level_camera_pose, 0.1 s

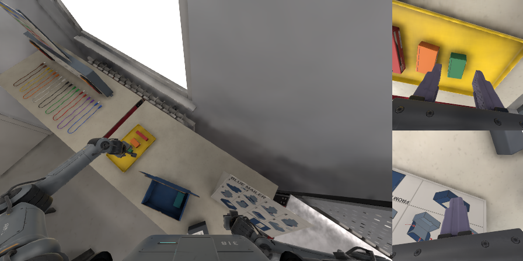R 177 811 -177, 0 100 0, -100 0 0, 0. L -471 880 195, -20 97 13, -55 0 -83, 54. Base. Head 0 69. Camera 967, 0 93 36, 100 0 0
R544703206500600500400500500000 L382720299480597513445500417054 B500500500 E500500

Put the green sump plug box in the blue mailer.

L378725301480597513444500417054
